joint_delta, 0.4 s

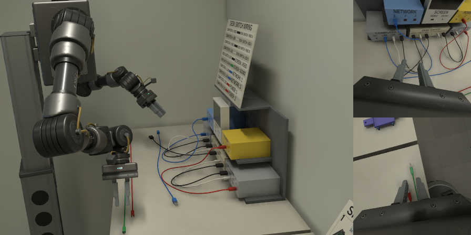R joints -24 51 -46 128 30 -99 132, 145 -406 879, -9 -41 -91, -98 21 0, 22. L joints 6 35 -31 124 -41 -52 58, 443 155 983, 58 -41 -71, -57 -82 0, 31. Torso joints 927. Base. Camera -5 -1502 1486, 29 91 -29, 95 -31 -5

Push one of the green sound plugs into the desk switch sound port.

R449495539453544584395503 L499500500501500500500500 B500500500
